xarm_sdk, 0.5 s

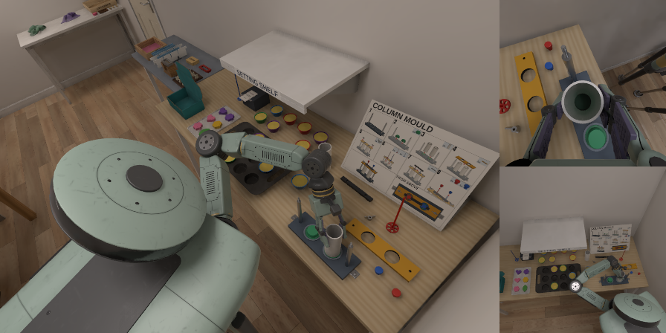R 463 -236 943, -33 -38 -86, -75 66 0, 50. Base. Camera 51 -365 1764, 49 48 -73, 54 -82 -18
arm.set_servo_cartesian([462.6, -236.0, 943.5, -179.9, -30.3, -131.5])
arm.set_gripper_position(354)
base.move(0.0, 0.0, 0.0)

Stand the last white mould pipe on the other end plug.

arm.set_servo_cartesian([462.8, -236.1, 941.6, -179.9, -30.3, -131.5])
arm.set_gripper_position(497)
